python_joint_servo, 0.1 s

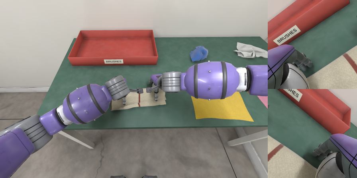R joints 93 40 -109 105 27 -55 85, 497 -108 24, -1 0 -100, 99 13 -1, 96, tips 15 -9 124, 21 102 125, 4 102 126, -12 102 122. L joints 54 25 -61 105 7 -86 68, 475 55 23, -2 0 -100, -99 -13 2, 96, tips 15 9 124, 21 -102 125, 4 -102 125, -13 -103 121. Torso joints 470. Base. Head 0 55. Camera 139 0 548, 57 0 -82, 0 -100 0
right.servo_j([1.627, 0.699, -1.897, 1.824, 0.467, -0.961, 1.483])
right.gripper.move(0.096)
right.move_thumb(0.015, -0.009, 0.124)
right.move_index(0.021, 0.102, 0.125)
right.move_middle(0.004, 0.102, 0.126)
right.move_ring(-0.012, 0.102, 0.122)
left.servo_j([0.938, 0.437, -1.063, 1.831, 0.120, -1.492, 1.195])
left.gripper.move(0.096)
left.move_thumb(0.015, 0.009, 0.124)
left.move_index(0.021, -0.102, 0.125)
left.move_middle(0.004, -0.102, 0.125)
left.move_ring(-0.013, -0.103, 0.121)
torso.move(0.470)
base.move(0.000, 0.000, 0.000)
head.move(-0.002, 0.961)

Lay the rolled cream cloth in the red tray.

right.servo_j([1.613, 0.698, -1.896, 1.822, 0.441, -0.962, 1.495])
right.gripper.move(0.095)
left.servo_j([0.931, 0.435, -1.069, 1.823, 0.103, -1.478, 1.202])
left.move_index(0.021, -0.101, 0.125)
left.move_middle(0.004, -0.103, 0.125)
left.move_ring(-0.013, -0.103, 0.122)
head.move(0.001, 0.961)
